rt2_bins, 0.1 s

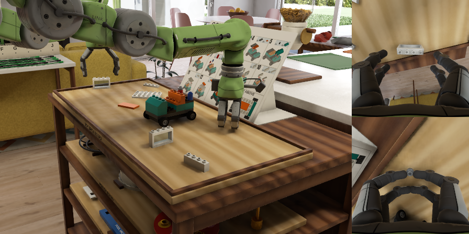R 650 -177 18, 0 0 -100, -70 -71 0, 10, tips 19 -13 130, 18 13 130, -18 6 129, -18 -6 129. L 500 401 78, 0 0 -100, -96 29 0, 98, tips 18 57 146, 18 -57 147, -18 -56 147, -18 57 147. Base. Camera -14 -950 404, 50 80 -34, 85 -53 1

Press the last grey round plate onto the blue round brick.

0 128 128 136 128 128 128 255 128 128 128 128 128 128 128 128 128 128 128 128 128 128 128 128 128 128 56 128 128 128 128 128 128 128 128 128 128 128 128 128 128 128
